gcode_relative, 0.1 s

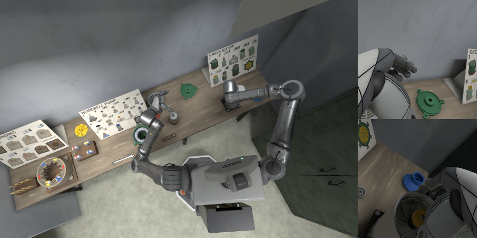R 623 -234 171, 0 0 -100, 19 -98 0, 99, tips 9 -8 134, 25 108 136, 7 107 135, -12 104 131. L 556 241 290, 19 -74 -64, -97 -26 1, 104, tips 8 15 130, 25 -117 132, 7 -117 133, -12 -118 128. Base. Camera 97 202 1436, 28 -1 -96, -7 -100 -1

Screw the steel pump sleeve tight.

T1 G91 G1 X-0.4 Y1.0 Z0.1 A0.0 B0.1 C6.8 S103.7
T1 M100 (thumb) -0.1 -4.0 -2.2
T1 M100 (index) -1.0 5.2 -3.1
T1 M100 (middle) 0.0 2.4 -2.0
T1 M100 (ring) 0.0 4.7 -2.0
